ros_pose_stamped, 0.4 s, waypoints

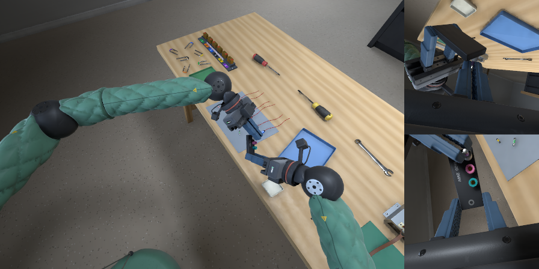R 622 -489 961, 50 69 -52, 37 -71 -59, 33. L 682 -495 1005, -41 -70 -58, 89 -45 -9, 4. Camera 354 -379 1526, 51 11 -85, 14 -99 -4
right_pose: {position: {x: 0.6225, y: -0.4890, z: 0.9611}, orientation: {x: -0.868, y: -0.077, z: -0.321, w: 0.371}}
right_gripper: {position: 0.0330}
left_pose: {position: {x: 0.6822, y: -0.4954, z: 1.0054}, orientation: {x: 0.745, y: 0.485, z: -0.410, w: 0.204}}
left_gripper: {position: 0.0042}

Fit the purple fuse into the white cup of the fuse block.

right_pose: {position: {x: 0.6222, y: -0.4891, z: 0.9616}, orientation: {x: -0.869, y: -0.073, z: -0.319, w: 0.372}}
right_gripper: {position: 0.0000}
left_pose: {position: {x: 0.6827, y: -0.4931, z: 1.0042}, orientation: {x: 0.745, y: 0.483, z: -0.410, w: 0.208}}
left_gripper: {position: 0.0005}
